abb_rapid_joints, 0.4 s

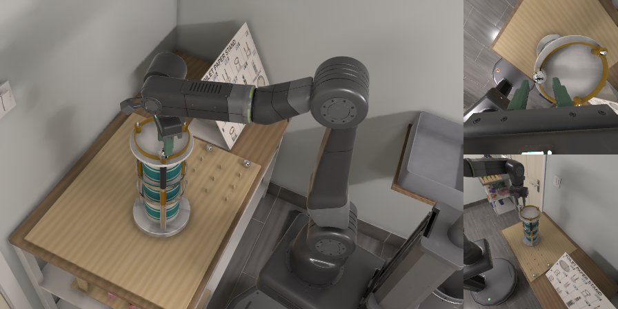R joints -21 21 79 0 79 145, 507 99 1179, 1 0 -100, 82 -57 0, 40. Torso joints 515. Base. Camera 39 702 2066, 27 -58 -76, -83 -54 11
MoveAbsJ [-20.6,20.6,79.5,0.1,79.5,145.4], vmax, fine, tool0;
g_MoveTo 40.0;
Set_torso [514.9];
Set_base [0.0,0.0,0.0];

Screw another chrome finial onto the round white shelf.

MoveAbsJ [-15.3,19.6,74.6,0.3,85.4,116.4], vmax, fine, tool0;
Set_base [-0.1,0.1,0.0];
